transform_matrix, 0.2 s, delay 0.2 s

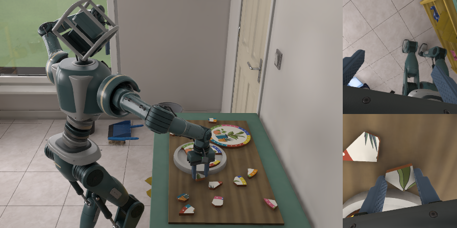R 232 -521 48, 0 0 -100, -90 45 0, 45. L 329 301 399, 0 -1 -100, 0 -100 1, 110. Base. Camera -791 -1342 1033, 63 62 -47, 70 -71 1
right matrix: -0.446 -0.895 -0.003 0.232 -0.895 0.446 -0.003 -0.521 0.004 0.001 -1.000 0.048; gripper: 0.045
left matrix: 1.000 -0.001 0.002 0.329 -0.001 -1.000 -0.008 0.301 0.002 0.008 -1.000 0.399; gripper: 0.110
base: 0.000 0.000 0.000

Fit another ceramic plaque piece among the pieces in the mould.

right matrix: -0.337 -0.942 -0.002 0.243 -0.942 0.337 -0.004 -0.516 0.004 0.000 -1.000 0.078; gripper: 0.037
